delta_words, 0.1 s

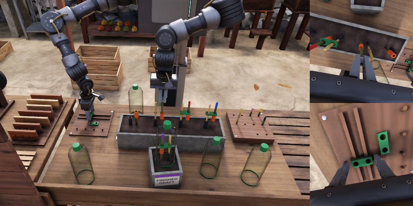R -342 878 975, 0 100 -1, -5 -1 -100, 62. L 44 645 817, -1 100 0, -100 -1 4, 8. Base. Camera 1689, 1 63 77, 100 -2 0

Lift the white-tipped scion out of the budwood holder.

R down 1 near 1 tipaway 0 L down 15 near 2 tipaway 0 close 3
